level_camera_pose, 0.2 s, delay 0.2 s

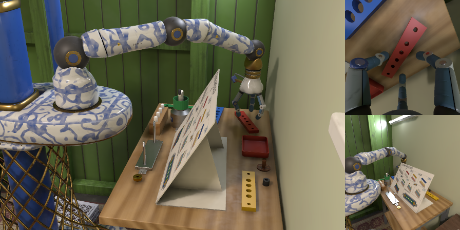R 302 624 1369, 0 100 0, 99 0 16, 68, tips 0 -42 147, 36 21 147, -36 21 147. Base. Camera 669, 0 42 91, 100 0 0
R576656592500600500599500516068t500500500i500500500m500500500 B500500500

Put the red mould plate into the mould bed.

R576659592501600500599499516067t500501500i499499500m501499500
